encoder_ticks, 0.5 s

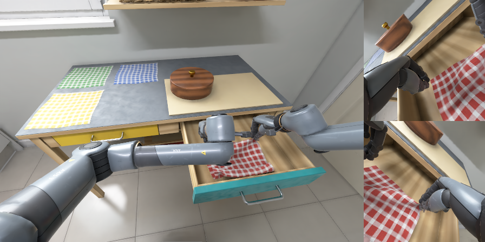R joints -46 139 9 116 17 -6 108, 528 -311 734, -1 0 -100, 98 21 -1, 0, tips 17 40 125, 24 54 126, 6 50 125, -14 43 56. L joints 57 16 -71 103 22 -99 91, 508 -111 728, -1 1 -100, -100 -9 0, 0, tips 16 -42 123, 24 -54 125, 6 -52 124, -13 -41 61. Torso joints 464. Base. Head 0 45. Camera 131 0 1221, 71 0 -71, 0 -100 0
1521,3624,2146,3367,2240,1983,3277,0,17,40,125,24,54,126,6,50,125,-14,43,56,2701,2234,1242,3215,2302,922,3086,0,16,-42,123,24,-54,125,6,-52,124,-13,-41,61,464,0,0,2048,2047,2560

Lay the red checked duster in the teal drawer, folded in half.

1520,3624,2147,3367,2239,1983,3277,0,22,77,106,22,32,116,6,35,116,-13,42,57,2698,2216,1206,3189,2285,943,3115,53,16,-12,124,27,-82,125,6,-82,125,-13,-40,66,464,0,0,2048,2048,2560
